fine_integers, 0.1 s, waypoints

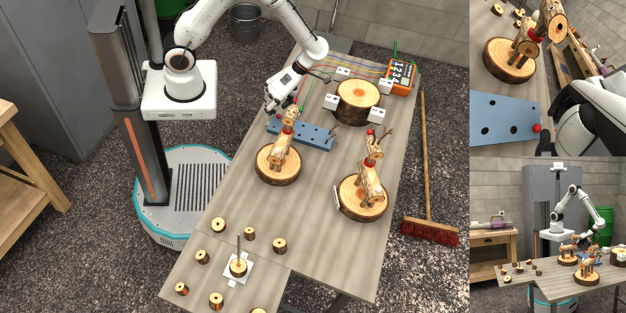R 442 -38 907, -8 11 -99, -83 -56 1, 18, tips 24 39 155, 24 95 156, 9 62 106, -14 57 94, -31 55 85. Base. Camera 244 -1112 2026, 1 60 -80, 100 -2 0
44209,-3810,90744,-27175,14405,1934,1808,2416,3880,15483,2432,9457,15639,870,6177,10551,-1420,5695,9417,-3050,5539,8511,0,0,0

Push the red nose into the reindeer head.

44196,-3699,89217,-27198,14244,1977,1840,2365,3777,15475,2404,9392,15674,867,6182,10567,-1428,5710,9431,-3001,5564,8427,13,-9,1
